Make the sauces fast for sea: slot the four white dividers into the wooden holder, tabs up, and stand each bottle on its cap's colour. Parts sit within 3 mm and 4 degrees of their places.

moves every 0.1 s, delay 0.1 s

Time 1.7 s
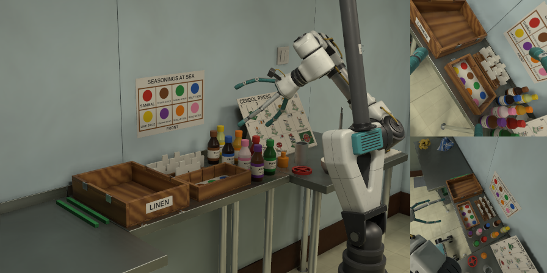C515 R537596686432561541535478591175t500404700i583548700m417548700e607548742

R499473500e512474501
R498474500e511474501
R498477500500500499500e510475501
R498482500499500499500e508478501
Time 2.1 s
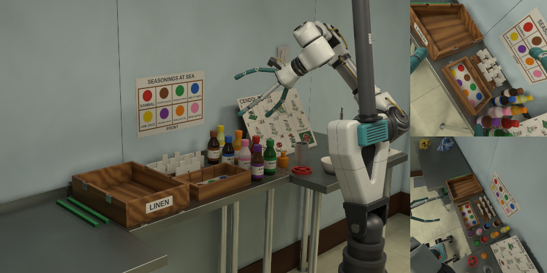C515 R536587686432561541535478591175t500404700i583548700m417548700e611539741

R498489500e505485502
hold
hold
R499499499
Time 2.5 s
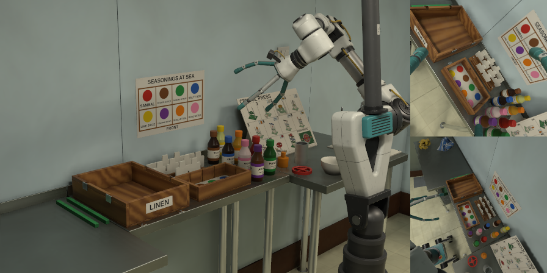C515 R536584687432562540535479591175t500404700i583548700m417548700e612536742

hold
hold
B500502500
B499509500
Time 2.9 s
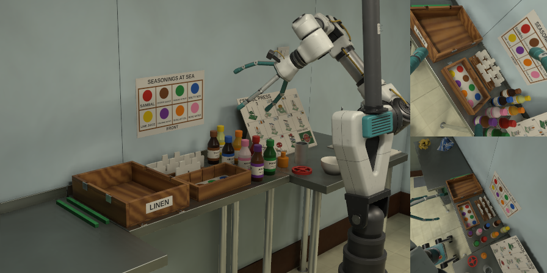C515 R536584687432562540535479591175t500404700i583548700m417548700e612536742

B498522500
B497537499
B495550499
B494559499
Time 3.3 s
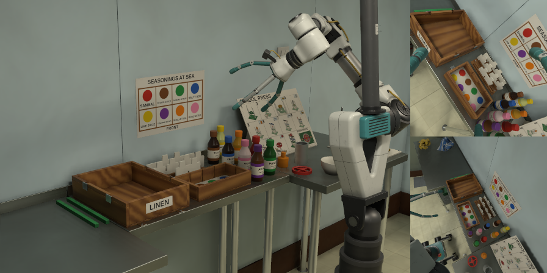C515 R527584678432562540535479591175t500404700i583548700m417548700e601536731

B494563500
B494564499
B494561499
B495555499
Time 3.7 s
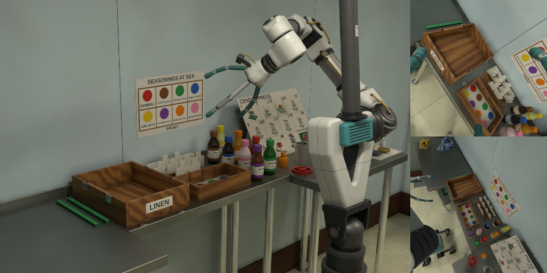C515 R504585656433562540535478591175t500404700i583548700m417548700e583536712

B496547500
B496536500
B497523500
hold
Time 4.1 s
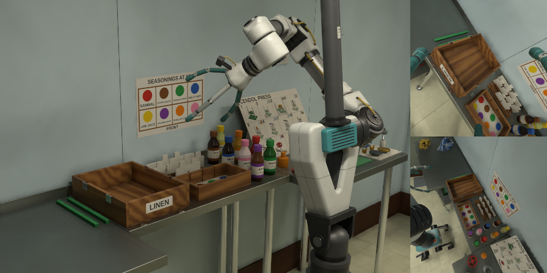C515 R495585646433562541535478591175t500404700i583548700m417548700e573536703

hold
hold
hold
hold
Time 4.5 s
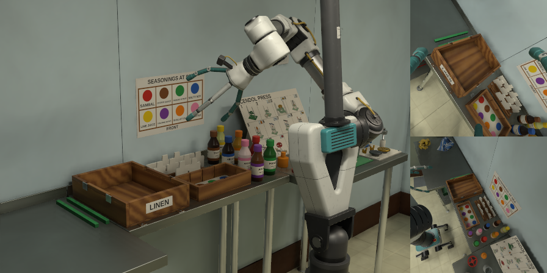C515 R497584648432562540535479591175t500404700i583548700m417548700e574536703

hold
hold
hold
hold
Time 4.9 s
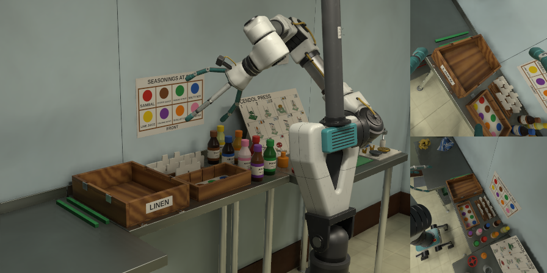C515 R496584647433562540535479591175t500404700i583548700m417548700e572536702

hold
R496500500500499499500t500503500i497499500m503499500
R491501502501498498500t500509500i492496500m508496500
R484503506501497496500t500512500i490494500m510494500
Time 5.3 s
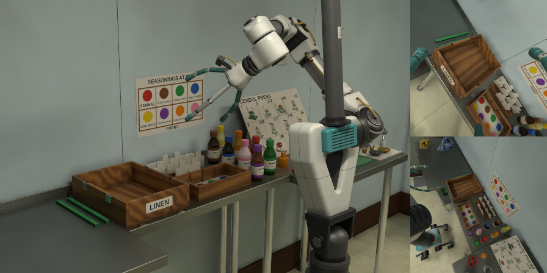C515 R495585648433562540534478592166t500410700i577545700m423545700e572536702

R478505510501495494500t500511500i491494500m509494500
R471507514501493493500t500511500i491494500m509494500
R464510519502492491500t500511500i491495500m510495500
R458513526502490490500t500511500i490495500m510495500
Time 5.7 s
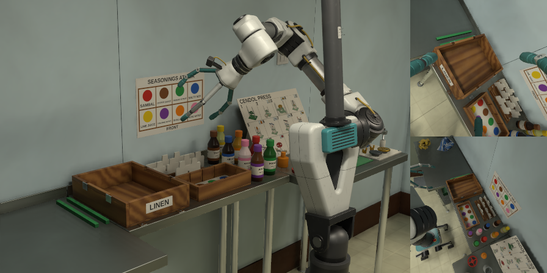C515 R487587652435567536527475593141t500424700i567538700m433538700e570541706

R453517531502488489500t500511500i490495500m510495500
R451521539502487488500t500511500i490494500m509494500
R450524544502486487500t500511500i491494500m509494500
R452527549502485487500t500511500i490494500m510494500
